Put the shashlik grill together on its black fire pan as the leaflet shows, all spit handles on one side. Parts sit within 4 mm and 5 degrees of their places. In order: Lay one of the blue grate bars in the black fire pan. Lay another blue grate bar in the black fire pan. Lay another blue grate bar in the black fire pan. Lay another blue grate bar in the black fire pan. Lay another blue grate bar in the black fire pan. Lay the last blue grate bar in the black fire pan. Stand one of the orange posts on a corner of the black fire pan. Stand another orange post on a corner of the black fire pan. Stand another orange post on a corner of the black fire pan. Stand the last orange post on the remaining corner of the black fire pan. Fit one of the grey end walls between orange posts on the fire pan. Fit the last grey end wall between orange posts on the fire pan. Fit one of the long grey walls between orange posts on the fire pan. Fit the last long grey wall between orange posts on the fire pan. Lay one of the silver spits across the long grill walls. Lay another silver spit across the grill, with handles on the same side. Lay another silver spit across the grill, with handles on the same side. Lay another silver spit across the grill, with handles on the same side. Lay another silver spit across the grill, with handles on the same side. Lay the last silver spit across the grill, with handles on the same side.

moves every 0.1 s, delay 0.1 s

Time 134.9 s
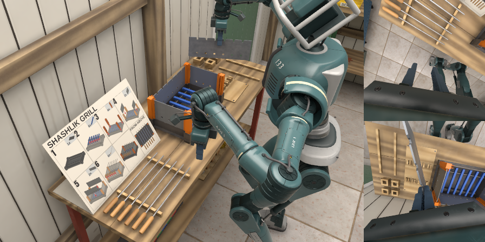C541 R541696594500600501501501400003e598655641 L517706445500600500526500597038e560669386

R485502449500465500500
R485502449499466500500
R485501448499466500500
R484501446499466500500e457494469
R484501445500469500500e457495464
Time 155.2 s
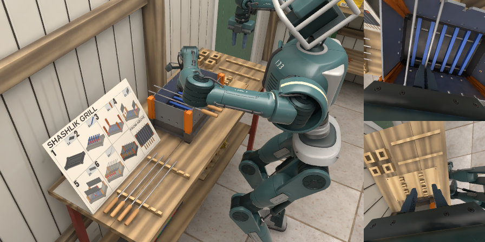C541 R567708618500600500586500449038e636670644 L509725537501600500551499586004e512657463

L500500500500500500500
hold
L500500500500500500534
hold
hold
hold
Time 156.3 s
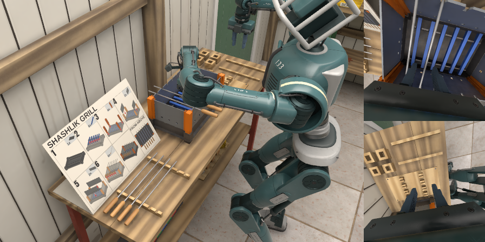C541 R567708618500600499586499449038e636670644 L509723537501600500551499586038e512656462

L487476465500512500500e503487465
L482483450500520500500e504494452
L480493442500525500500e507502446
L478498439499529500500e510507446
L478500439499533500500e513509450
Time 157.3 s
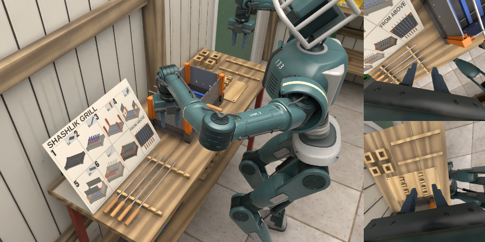C541 R567708618500600499586499449038e636669644 L488714481500600501600500505038e526659413

L479500439499532500500e521509472
L479505441500530500500e519509477
L480512444500527500500e516509482
L484524455499519500500e511510488
L490538471499509500500e505511494
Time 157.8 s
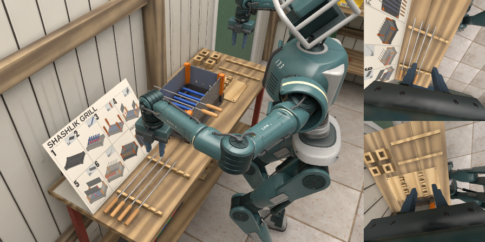C541 R567708618500600499586500449038e636669644 L477717449500600501588500453038e536664401

L495547486
L498549495
L499544499
L500533501
L500520501
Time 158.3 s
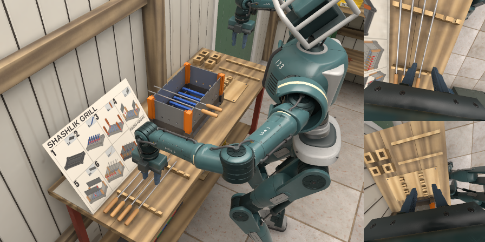C541 R567708618500600500586500449038e636669644 L475742443501600500586499449038e535671402

L500508500
hold
hold
hold
L499510501500500501479
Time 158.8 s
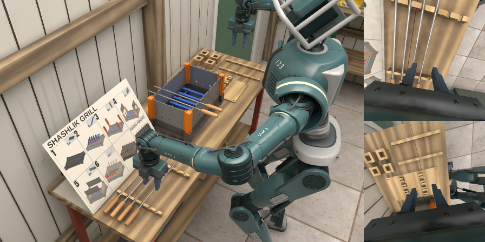C541 R567708618500600500586500449038e636669644 L475745443500600500586500449038e535672402

L498520501
L498523500
L499521500
L500517500e496502504
L500511500
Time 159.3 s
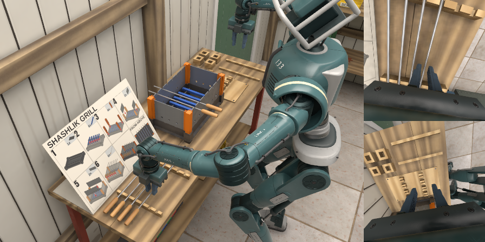C541 R567708618500600500586500449038e636669644 L474756443500600500586500449017e533674404

L500505500
hold
hold
hold
L500500500500500500483
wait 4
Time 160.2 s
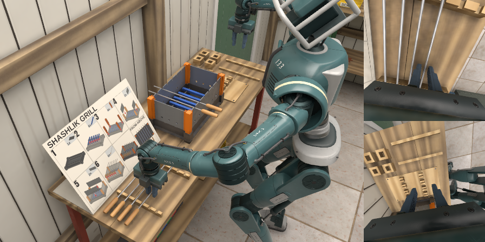C541 R567708618500600500586500449038e636669644 L474757443500600500586500449012e533675404

hold
hold
hold
L500493500
L500480501
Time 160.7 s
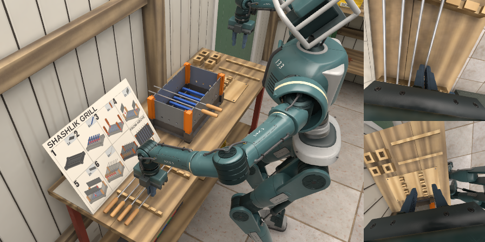C541 R567708618500600500586499449038e636669644 L474756443500600500586500449004e533674404

L500465501
L500452500
L500445500
L500443500
L503446507500499499500e500483501
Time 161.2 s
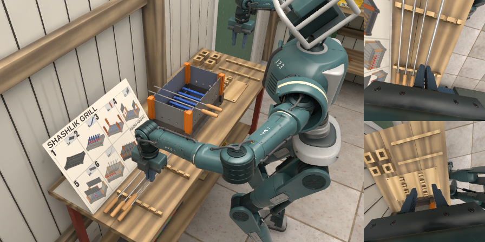C541 R567708618500600500586500449038e636669644 L474730443499600500586501449004e536668401

L507450518500497499500e498481504
L512461533500491500500
L518478549500483500500
L522491559500477500500
L523498562500473500500
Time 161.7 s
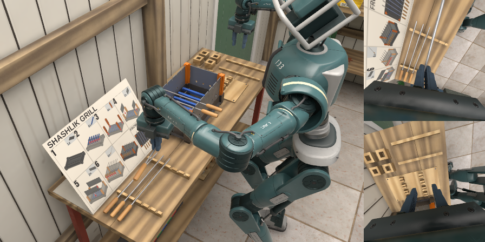C541 R567708618500600500586499449038e636670644 L482713464500600500596500471004e531661407

L523500562500470500500e478490530
L523500561501468500500e478487535
L523500562501467500500
L523500562501467500500
L523500561501467500500
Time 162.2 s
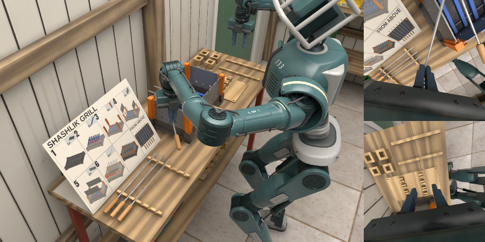C541 R567708618500600500586500449038e636669644 L495713498500600499596500529004e519656427

L523500561501467500500e485490550
L524500561501468500500e488490555
L523499561500470500500e492492557
L523501560501473500500e496495557
L521502557501476501500e501496554
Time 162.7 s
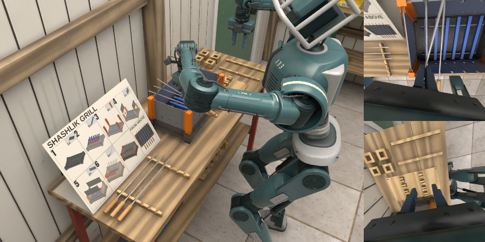C541 R567708618500600500586500449038e636669644 L508713531500600499564500577004e513651457

L517505546501483500500e503499545
L511509530501492500500
L505510515
hold
L500501500500500500500
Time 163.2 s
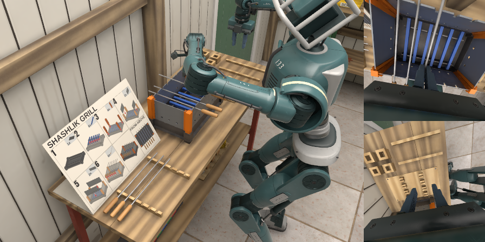C541 R567708618500600500586500449038e636669644 L514717546500600500551500586004e514652472

hold
hold
L500505499
L500511499500499499500
L500511499
L500508500
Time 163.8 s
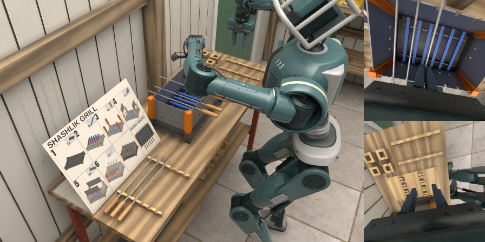C541 R567708618500600500586500449038e636669644 L514720546501600500550499587004e514654471

L500507500
L500507500
L500507500
L500507500
L500504500
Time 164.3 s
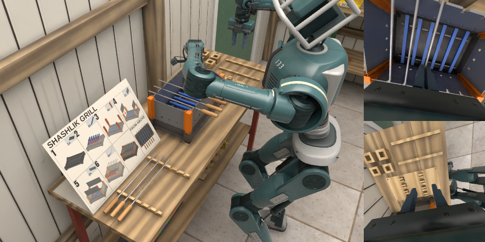C541 R567708618500600500586500449038e636669644 L514724546501600500550499587004e513656472

hold
hold
L500500500500500500534
hold
hold
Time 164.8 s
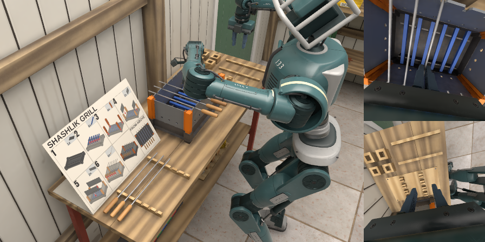C541 R567708618500600500586500449038e636669644 L514725546501600500550499587015e513657472

hold
hold
hold
hold
hold
L499493498
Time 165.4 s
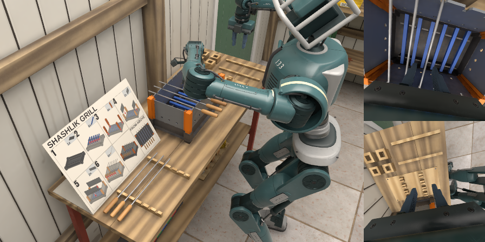C541 R567708618500600500586500449038e636669644 L514725546501600500550499587038e513657472

L498480495
L492473483500505500500
L483476463500513500500e499488463
L476484447499520500500e500492448
L473493440499525500500e502501444
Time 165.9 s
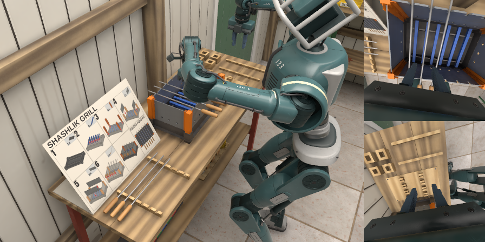C541 R567708618500600499586500449038e636669644 L507714531500600500565500576038e513652456

L472499438499528499500e505507444
L472501438499531499500e509508445
R500500500 L472501438499534500500
L472500438499536500500
L471500438500536500500
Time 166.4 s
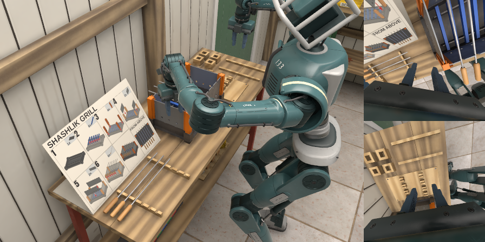C541 R567708618500600499586500449038e636669644 L492713497500600500597500526038e519657427

L472500438500535500500e519506462
L472500438499534500500
L472500439499532500500
L472503440500530500500
L473509441500527500500
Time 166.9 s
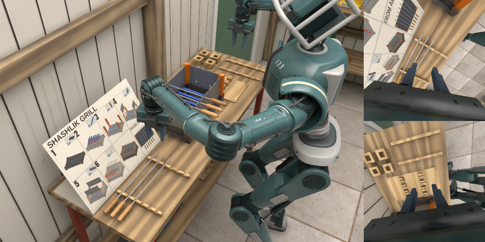C541 R567708618500600499586500449038e636669644 L476714463500600500594500465038e529661410

L478521451499520501500e510508487
L485537467499511501500e505509493
L491547483
L496552494
L499547499
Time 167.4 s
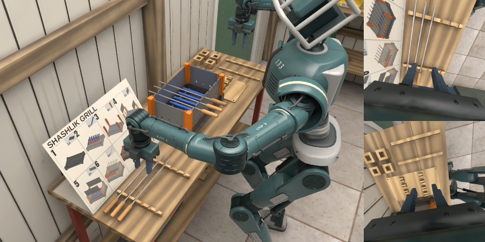C541 R567708618500600500586500449038e636669644 L468734447500600500585500448038e531668406

L500536501
L500521501
L501509501
hold
hold
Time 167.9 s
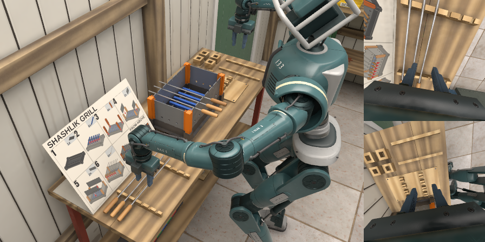C541 R567708618500600500586500449038e636669644 L469745447500600500585500448038e530672407

hold
L499510500500500500479
L498520500500499500500
L499523500
L499521500
L500517500e497502504
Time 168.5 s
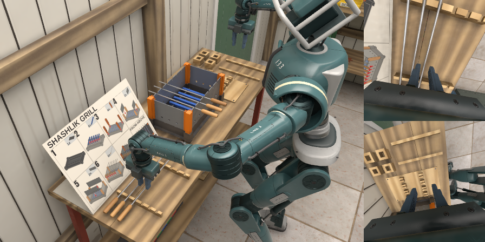C541 R567708618500600500586500449038e636669644 L468753447500600500586500449017e528675409

L500512500e499501502
L500505500
hold
hold
L500500500500500500483
hold
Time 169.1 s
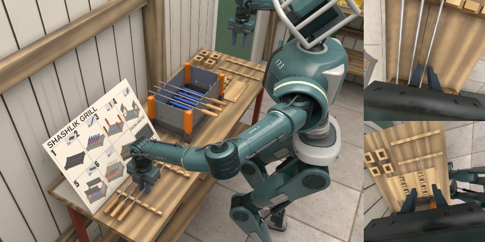C541 R567708618500600500586500449038e636669644 L468757447500600500586500449017e528676410

hold
hold
hold
hold
L500498500
L500487500
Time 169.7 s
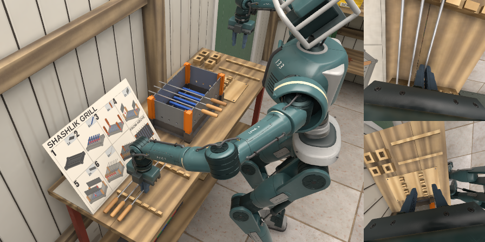C541 R567708618500600500586500449038e636669644 L468757447500600500586500449004e528676410

L499474500
L500460500
L500450500
L500445501e504480496
L501445502
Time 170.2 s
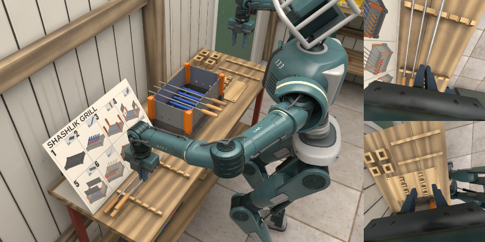C541 R567708618500600500586500449038e636669644 L468735447499600500586501449004e531668407

L504448509500499499500
L509453519500496499500
L516467536500490500500
L523482550500483500500e492488512
L526493556500478500500e488490517
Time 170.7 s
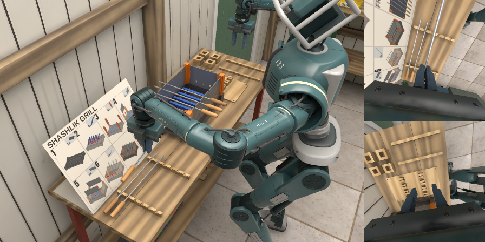C541 R567708618500600500586499449038e636669644 L475714462500600500593500462004e529661409

L526498557500476500500e486492521
L527500558501474500500e484494525
L527500558501472500500e483493530
L527500558501471500500e483492534
L527500557501470500500e484492537
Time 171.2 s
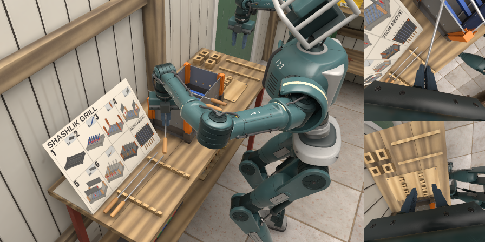C541 R567708618500600500586500449038e636669644 L490713494500600500599500512004e520657425

L527500558501470500500e485491543
L527500558500470500500e487491547
L526500558500470500500e490491549
L526499558501471500500
L527500557501474500500
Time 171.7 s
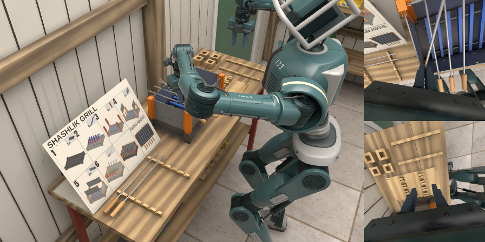C541 R567708618500600500586500449038e636669644 L505713525500600500578500563004e514652451

L527501557501476500500
L526501555501478501500e505496553
L523503549501482501500e508497548
L516507534501489500500e507501534
L509510520
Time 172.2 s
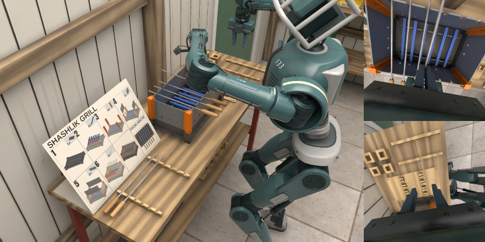C541 R568708618500600500586499449038e636669644 L518715552500600500551500586004e516651478

L503507508
L501503502
hold
hold
L499506499
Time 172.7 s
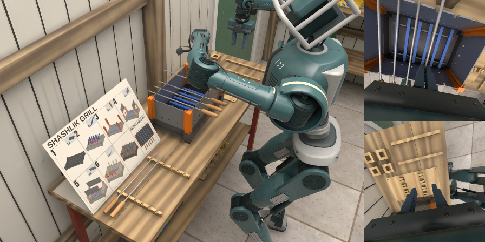C541 R567708618500600500586500449038e636669644 L519717555500600500550500586004e516652480

L499511498499500499500
L500511499
L500508500
L500507500
L500507500
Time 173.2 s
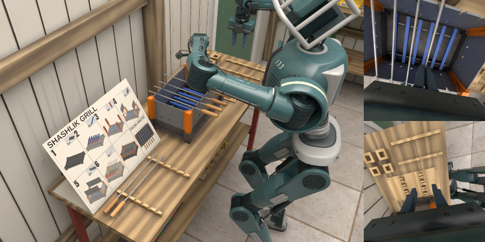C541 R567708618500600500586500449038e636669644 L519722554501600500550500586004e516655480

L500507500
L500507500
hold
hold
hold
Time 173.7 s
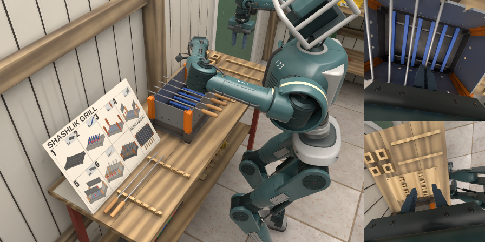C541 R567708618500600500586500449038e636669644 L519725554501600500550500586004e515657480

L500500500500501500534
hold
hold
hold
hold
hold
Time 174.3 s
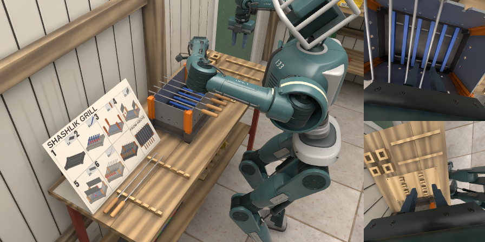C541 R567708618500600500586500449038e636669644 L519725554501600500551500586037e515657480

hold
hold
L500493498
L498481496
L491474485500503500500
L482476467500510500500e495487465
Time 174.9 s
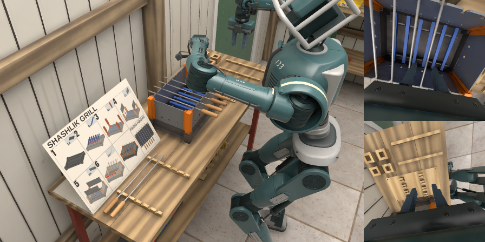C541 R567708618500600499586500449038e636669644 L518719553501600500552500586038e515654477

L474484451500516500500e494491451
L470493445500521499500e495499446
L468498443499525499500e498505446
L468500442499527500500e502506446
L469501442499529500500e505508450
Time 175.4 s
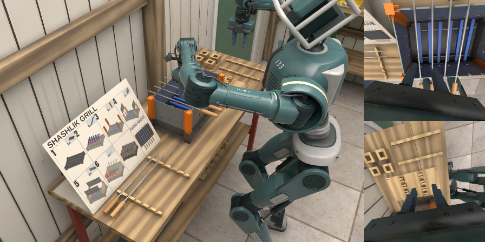C541 R567708618500600499586500449038e636669644 L503714525501600500579499561038e514653448

L469500442499531500500e508508454
L468500442499532500500e511508456
L468500442500532500500e513507460
L469500442500531500500
L469500442499531500500
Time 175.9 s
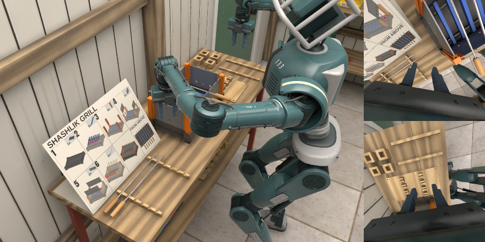C541 R567708618500600499586499449038e636669644 L485714493501600500600499507038e520658424

L468500442499530500500
L468500442500527500500
L469504444500525500500e511503483
L471512446499523500500
L476523457499516501500
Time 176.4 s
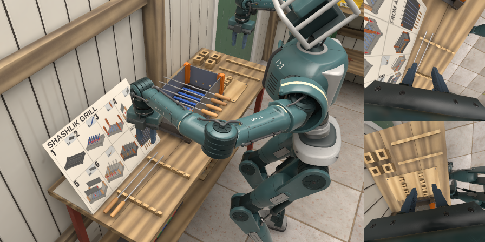C541 R567708618500600500586500449038e636670644 L468715462501600500590499457038e526662413

L485538473500508501500
L492547487
L497550496
L499545500e496513505
L500534500
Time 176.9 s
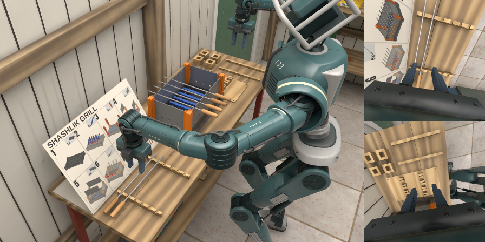C541 R567708618500600500586500449038e636669644 L462738451500600500585500448038e525671413

L501520500
L501509500
hold
hold
L499509500499499500479
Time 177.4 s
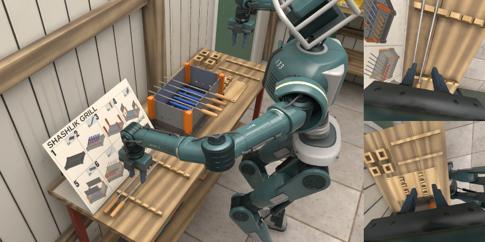C541 R567708618500600500586500449038e636669644 L462745451500600500585500448038e525672414

L498519500499498500500
L498523501
L499521501
L500517500
L500512499
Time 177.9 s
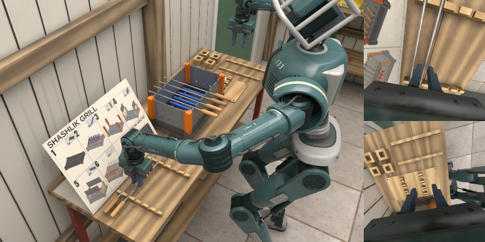C541 R567708618500600500586500449038e636669644 L462755451500600499586500449017e523677416

L500506500
hold
hold
hold
L500500500500500500483
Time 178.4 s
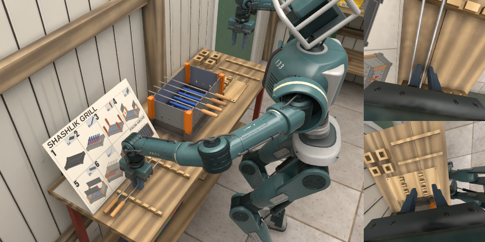C541 R567708618500600500586500449038e636669644 L462757451500600500586500449017e523678416

hold
hold
hold
L500497500
L500486500
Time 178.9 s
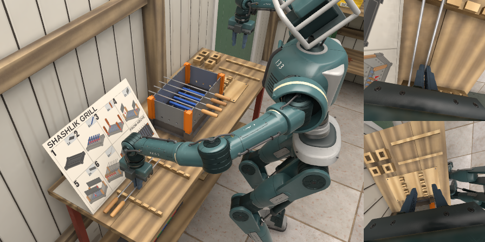C541 R567708618500600500586500449038e636669644 L462757451500600499586500449004e523678416

L500472500
L500457500e503480493
L500446500
L500442501
L502443503
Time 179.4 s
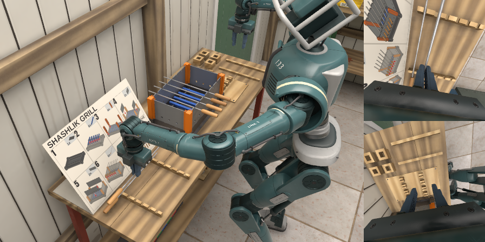C541 R567708618500600500586499449038e636670644 L462733451500600499586500449004e525668413

L507447513500498499500
L514454525500494500500e500481503
L522471541500488500500e497485507
L529488553501482500500e493490512
L532497558501479500500e490494517
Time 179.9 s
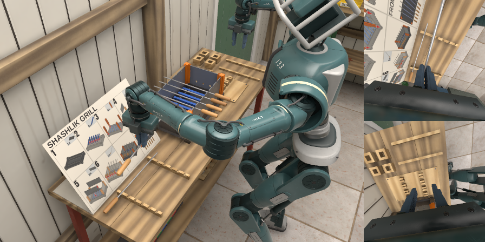C541 R567708618500600500586500449038e636669644 L471713468500600500594500465004e525660416

L532499559500476500500e488494522
L532500559501474500500e486493527
L533501560501473500500e486494530
L533500559501472500500e486493535
L532500559501470500500e487492540
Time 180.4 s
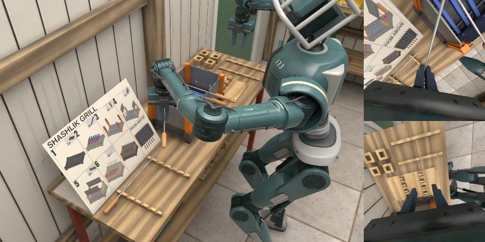C541 R567708618500600500586500449038e636669644 L489713501500600500599500513004e517656431

L531500559501470500500e489491544
L532500559501471500500e491493548
L532500559501472500500e494494551
L533500558501472500500e498493553
L533499558501474500500e503492555
